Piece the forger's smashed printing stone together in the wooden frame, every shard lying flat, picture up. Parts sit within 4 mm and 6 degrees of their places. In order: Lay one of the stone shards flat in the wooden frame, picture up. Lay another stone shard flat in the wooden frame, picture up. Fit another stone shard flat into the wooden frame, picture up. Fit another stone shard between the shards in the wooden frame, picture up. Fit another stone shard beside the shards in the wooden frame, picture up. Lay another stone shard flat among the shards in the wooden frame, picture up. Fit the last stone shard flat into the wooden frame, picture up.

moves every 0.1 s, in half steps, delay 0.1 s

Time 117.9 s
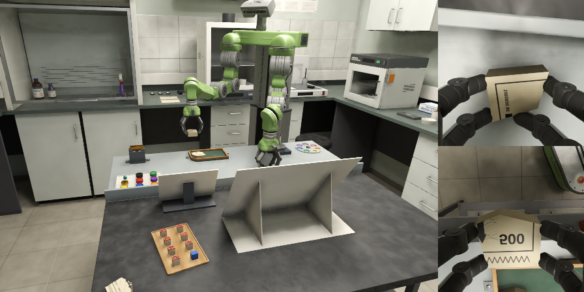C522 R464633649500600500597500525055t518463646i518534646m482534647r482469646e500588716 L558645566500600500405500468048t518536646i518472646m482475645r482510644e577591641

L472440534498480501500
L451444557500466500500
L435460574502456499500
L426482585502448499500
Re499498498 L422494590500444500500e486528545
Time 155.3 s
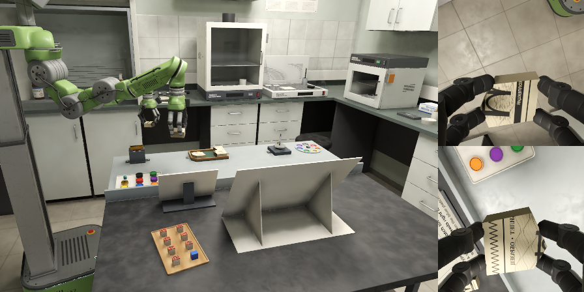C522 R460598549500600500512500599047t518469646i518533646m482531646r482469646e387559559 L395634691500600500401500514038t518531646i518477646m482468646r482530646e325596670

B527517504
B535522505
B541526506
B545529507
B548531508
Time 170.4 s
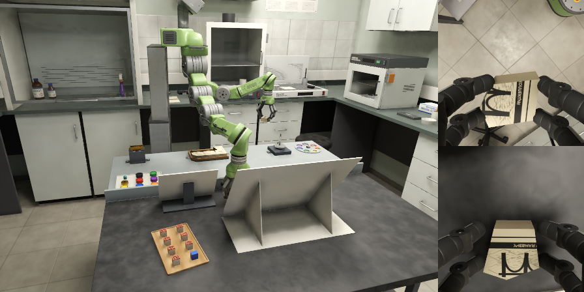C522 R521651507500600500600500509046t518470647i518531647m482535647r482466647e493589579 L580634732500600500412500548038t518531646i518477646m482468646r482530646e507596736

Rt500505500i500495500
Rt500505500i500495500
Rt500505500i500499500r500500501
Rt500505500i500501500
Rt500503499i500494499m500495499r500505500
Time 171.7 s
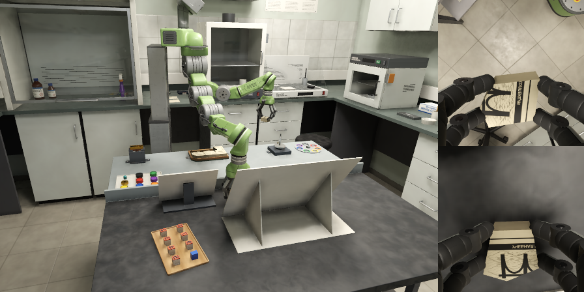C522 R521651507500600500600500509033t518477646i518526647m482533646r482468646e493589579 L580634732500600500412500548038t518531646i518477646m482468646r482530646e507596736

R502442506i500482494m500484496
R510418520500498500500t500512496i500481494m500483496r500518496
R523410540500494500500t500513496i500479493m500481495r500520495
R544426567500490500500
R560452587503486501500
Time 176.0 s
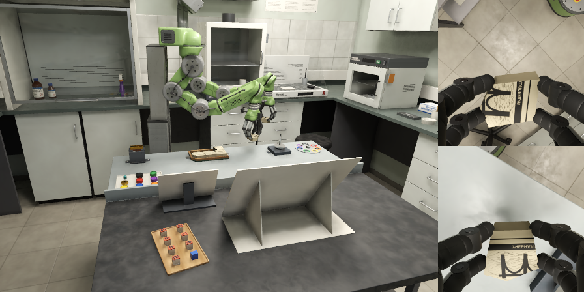C522 R545635640499600500572500569032t518477646i518526646m482532646r482468646e470599640 L580635725499600500415500553038t518531646i518477646m482468646r482530646e506597732

B474506444
B471506437
B469507431
B468508426
B466509423
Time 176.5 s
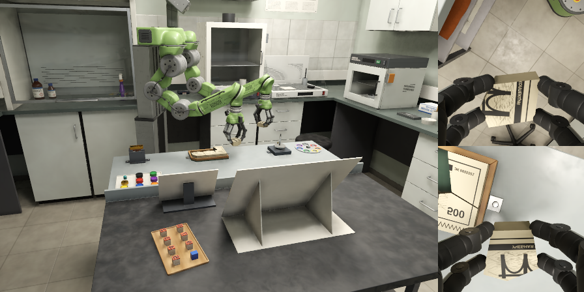C522 R515634620500600500586500550032t518477646i518526646m482532646r482468646e442599637 L568634694500600500430500571038t518531646i518477646m482468646r482530646e499597718

B466509423
B467509424
B468508427
B470507432
B473506439
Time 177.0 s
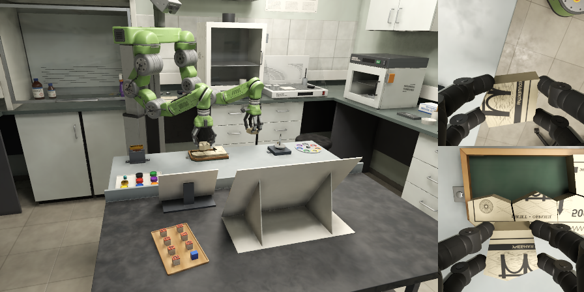C522 R475634605500600500597500524032t518477646i518526646m482532646r482468646e410599642 L547634662500600500453500588038t518531646i518477646m482468646r482530646e487597704

B476505447
B480504457
B486503468
B491502478
B496501490
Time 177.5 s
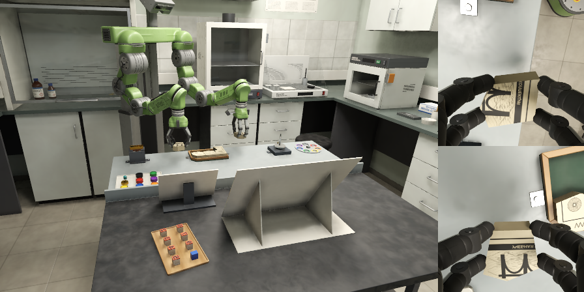C522 R449634603500600500600500507032t518477646i518526646m482532646r482468646e394599649 L530634646500600500468500595038t518531646i518477646m482468646r482530646e479597698

hold
hold
hold
hold
hold
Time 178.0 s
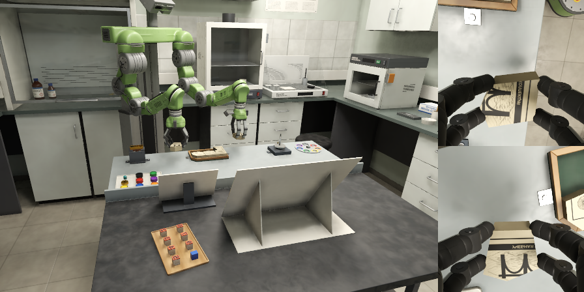C522 R449635602500600500600500506032t518477646i518526646m482532646r482468646e393599649 L530634645500600500469500595038t518531646i518477646m482468646r482530646e479597698

R514498515500496500500
R534500528500494500500
R554504541500490500500
R568504552499488498500
R578504560499486498500
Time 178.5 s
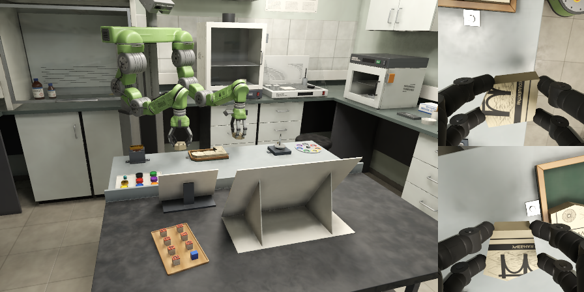C522 R457635609500600500599500512032t518477646i518526646m482532646r482468646e398600648 L529634645500600500469500595038t518531646i518477646m482468646r482530646e479597698

R580506563500484500500
R573512560500486500500
R564516552499488498500
R543520534501492497500
R524520520501496497500
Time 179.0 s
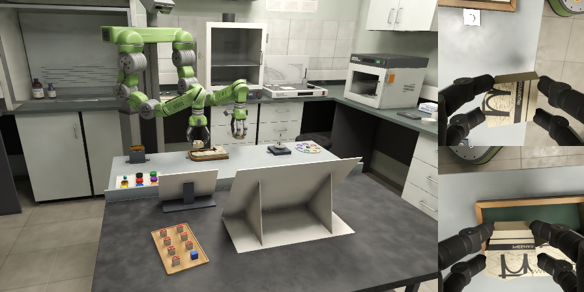C522 R477639624499600499597501524032t518477646i518526646m482532646r482468646e409604648 L529634645500600500469500595038t518531646i518477646m482468646r482530646e479597698

R508512509501498497500
hold
hold
hold
R498500501
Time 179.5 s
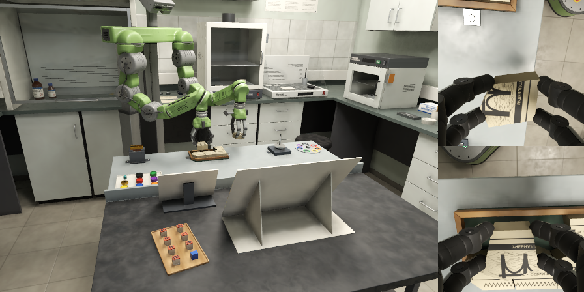C522 R479642625500600500597500526032t518477646i518526646m482532646r482468646e410605648 L529634645500600500469500595038t518531646i518477646m482468646r482530646e479597698

R500504500
R501506497
R499506498
R498508501e500500500
R498508501e500498500
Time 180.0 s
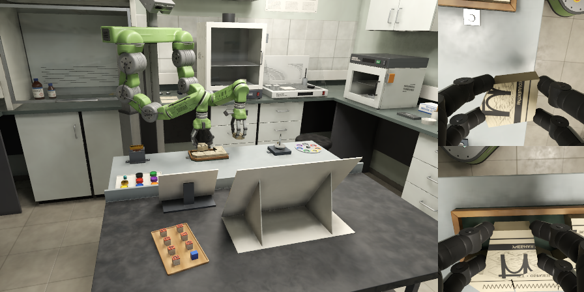C522 R479644625500600500597500526032t518477646i518526646m482532646r482468646e410606648 L529634645500600500469500595038t518531646i518477646m482468646r482530646e479597698

R498508501e500498500
R498508501e502500499
R500508500e502500499
R500508500
R498508501
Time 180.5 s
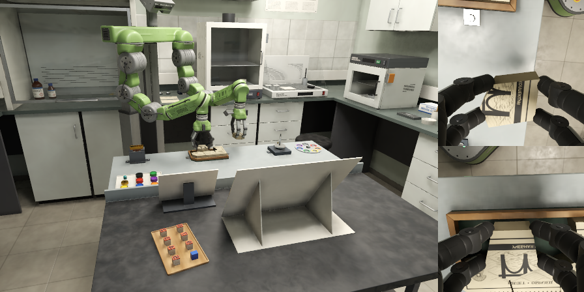C522 R480647625500600500597500526032t518477646i518526646m482532646r482468646e409606648 L529634645500600500469500595038t518531646i518477646m482468646r482530646e479597698

R497508502
R496508500
R497508499
R497508499
hold
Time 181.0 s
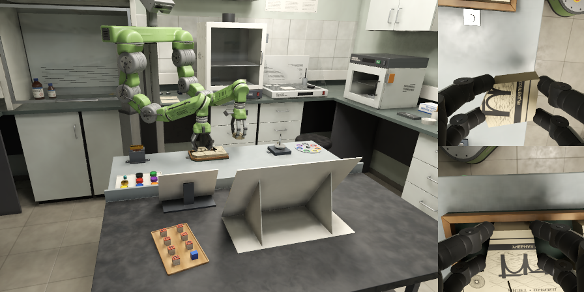C522 R479650625500600500597500525032t518477646i518526646m482532646r482468646e409608648 L529634645500600500469500595038t518531646i518477646m482468646r482530646e479597698

R498498501
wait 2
Rt500507498i500489497m500491498r500510498
Rt500499500i500499500m500499500r500501500
Ri500501500m500501500r500499500 L498498501497500499500
Rt500499500i500501500m500501500r500499500
Rt500498500i500502500m500502500r500498500 Le498494504
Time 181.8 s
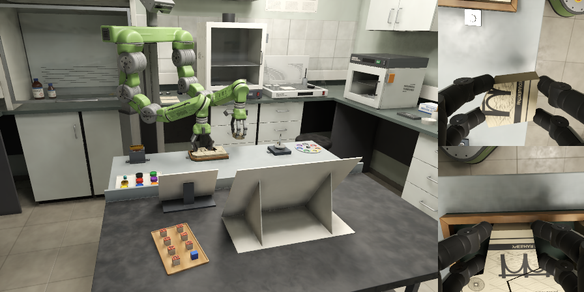C522 R479650624500600500597500526036t518475646i518528647m482534646r482466647e409608648 L529634645500600499469501595038t518531646i518477646m482468646r482530646e479597699

R498494501t500497500i500502500m500502500r500498500 L497496502497500499500
R498476501t500488500i500510500m500508500r500492500
R498454497500498500500t500484500i500514500m500513500r500487500 L496496500
R496436472500488500500t500481500i500518500m500517500r500483500 L479498492499500498500
R496432441500478500500t500482500i500518500m500518500r500482500 L455500481
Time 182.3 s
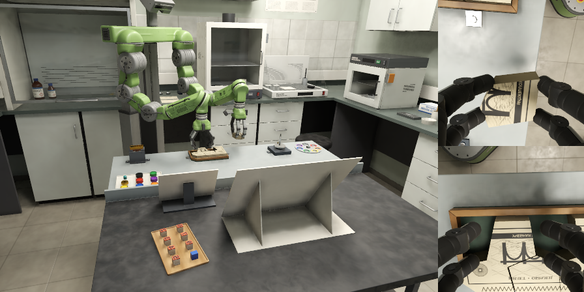C522 R479641622500600500596500529067t518458647i518541647m482547647r482453647e410603647 L527634645501600498469502595038t518531646i518477646m482468646r482530646e477598699

R493452410500466500500m500511500r500489500 L429500469497500499500
R491476388500458500500m500504500r500496500 L411502460497502499500
R491490378500454500500m500499500r500501500 L400504454
R492496375498452501500m500497500r500503500 L397504454
R492498375497452499500 L404510457498502501500
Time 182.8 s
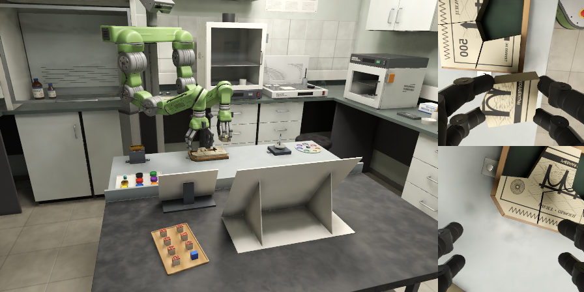C522 R478634592500600501577500563091t518446647i518553647m482556647r482444647e417593634 L504635633502600496470504595038t518531646i518477646m482468646r482530646e466602697

R493500377499452498500 L415516464
R493500377497452499500 L440522476
R494502378497452499500 L465524486496500500500
R495516387497456499500 L488516496
R496528403496462498500e517460437 Le496482512
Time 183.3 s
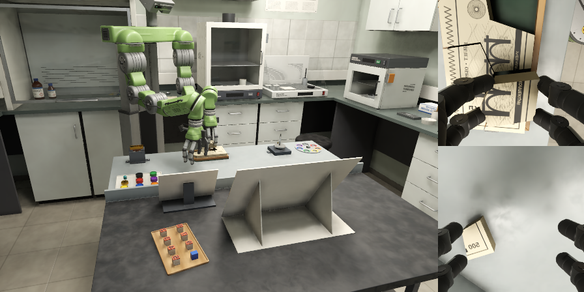C522 R476636559499600501543499590091t518446647i518553647m482555647r482446647e424585614 L490641627502600494471506595038t518531646i518477646m482468646r482530646e460607697

R498536437496476498500 L500498504
R499536472496488498500 L499498506497500499500
R498524494 Le497476507
Le502472506
L499496503
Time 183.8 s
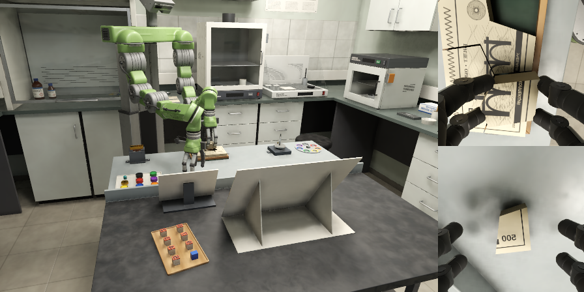C522 R475643549500600500531500595091t518446647i518553647m482555647r482446647e425582609 L490641627502600493471507595038t518531646i518477646m482468646r482530646e460607698

R502498503500500500500
hold
R499498503 Le499472503
hold
hold
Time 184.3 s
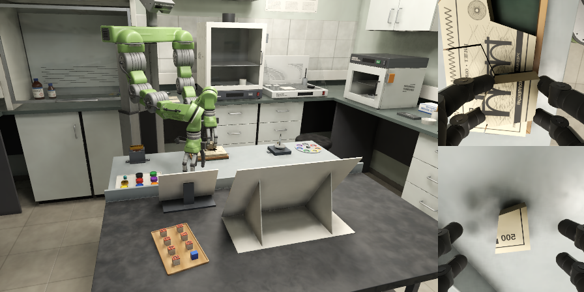C522 R475644549500600500531500595091t518446647i518553647m482555647r482446647e425582608 L490641627502600493471507595038t518531646i518477646m482468646r482530646e460607697

Le499472503
R500496504 Le499472503
Le499472503
Le499472503
Le499472503
Le499472503
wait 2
R499500503t500504500i500496500m500495500r500504500 L501500502
R499504503 L504502502
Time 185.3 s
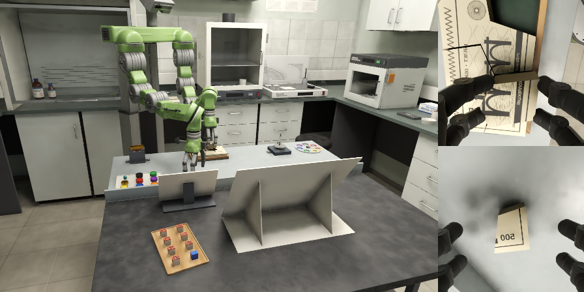C522 R476643549500600500531500595091t518446647i518553647m482554647r482446647e426582609 L490641627502600493471507595038t518531646i518477646m482468646r482530646e460607697

R499506503i500496500m500495500r500504500 L506504501
R498508504t500502500i500496500m500495500r500504500 L503508501
R498508504t500502500i500496500m500495500r500504500 L499508503
R499508503t500502500i500496500m500495500r500504500 L498508504
R499508503t500503500i500496500m500495500r500504500 L499508503
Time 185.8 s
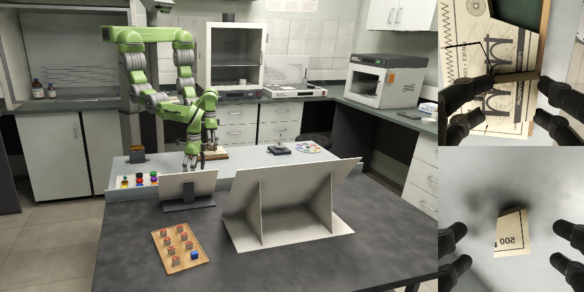C522 R475646549500600500531500595080t518451647i518547647m482546647r482452647e425583609 L491644627502600493471507595038t518531646i518477646m482468646r482530646e460608698

R499508503t500503500i500496500m500495500r500504500 L501508502
R498508504t500503500i500495500m500495500r500505500 L501508502
R499508503t500503500i500495500m500495500r500505500 L499508503
R500508504t500504500i500495500m500495500r500505500 L498506504497500499500
R500506504t500505500i500495500m500495500r500505500 L499504506492500498500
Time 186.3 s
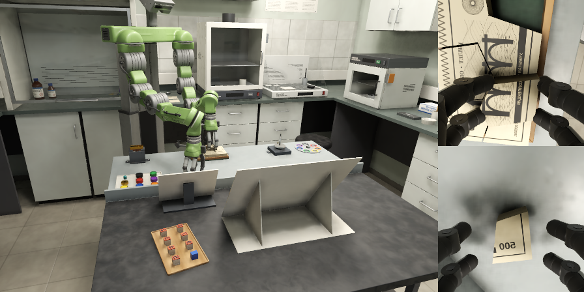C522 R476649549500600500531500595069t518456647i518541647m482539647r482458647e426585609 L491647626502600493471507595038t518531646i518477646m482468646r482530646e460610698

R498508504t500505500i500495500m500495500r500505500 L498502508486500497500
R498508504t500505500i500495500m500495500r500505500 L498502508485500495500
R498506504t500505500i500495500m500495500r500505500 L498502508485500495500
Rt500505500i500495500m500495500r500505500 L499502506485500495500
Rt500505500i500494500m500495500r500505500 L499500506491500496500
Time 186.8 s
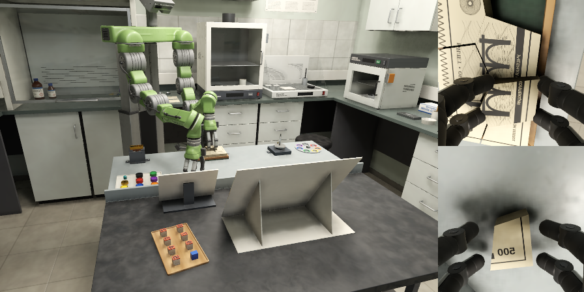C522 R476651550500600500531500595054t518464647i518534647m482532647r482465647e425586609 L491648627505598481471520594038t518531646i518477646m482468646r482530646e457615706

Rt500505500i500494500m500495500r500505500
Rt500505500i500494500m500495500r500506500 L499498503
Rt500505500i500494500m500495500r500506500
Rt500505500i500494500m500499500r500501500
Rt500505500i500494500
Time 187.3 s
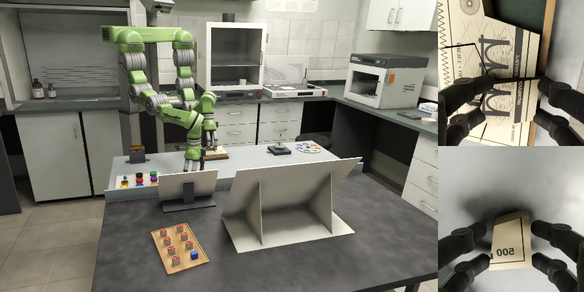C522 R476651549500600500531500595038t518471647i518525647m482528647r482471647e425586609 L491648627506597478471523593038t518531646i518477646m482468646r482530646e457615707

Rt500505500i500499499
Rt500505500
Rt500501500i500497499m500498499r500503499
Rt500504498i500488497m500490497r500511497
Rt500509497i500480494m500482495r500518495
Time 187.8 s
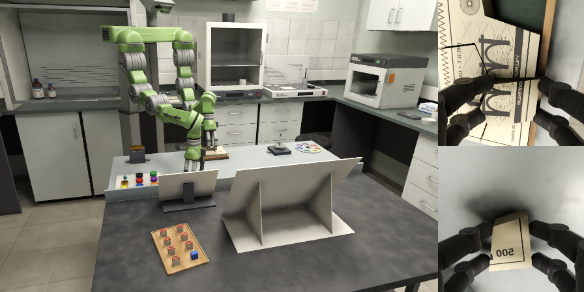C522 R476651549500600500531500595031t518476647i518523647m482527647r482471647e425586609 L491648627506597478471523593038t518531646i518477646m482468646r482530646e457615707

Rt500514495i500478492m500478493r500522493
R499496503
Ri500480493m500481494
hold
R501496502 L501498502
hold
R499496503
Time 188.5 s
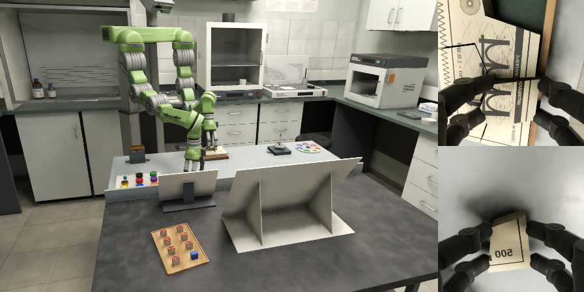C522 R476651549500600500531500595028t518477646i518521646m482525646r482472646e426585608 L491648627506597478471523593038t518531646i518477646m482468646r482530646e457615706

hold
hold
R498474504497500499500 L499498503501500502500t500494499i500510497m500510498r500491498
R498450508497496499500 L498498501504500502500t500501500i500501500m500501500r500499500
R498432527498480501500 L499498503506500501500i500499500m500499500r500501500
R495424548498462501500 L499498503506500501500t500501500i500498500m500498500r500501500
